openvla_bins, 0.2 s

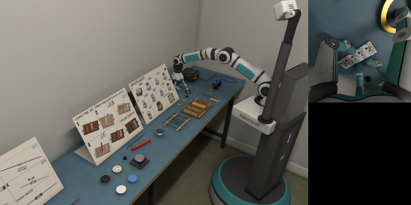R 189 -124 2258, -2 84 54, -83 29 -48, 35, tips 0 -27 133, 104 -34 136, 14 20 133, -14 21 132, -104 -34 137. Base. Camera 1105, 1 -84 -53

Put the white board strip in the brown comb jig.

137 119 114 128 128 128 34 128 128 128 126 129 129 129 128 127 128 128 128 128 128 128 128 128 128
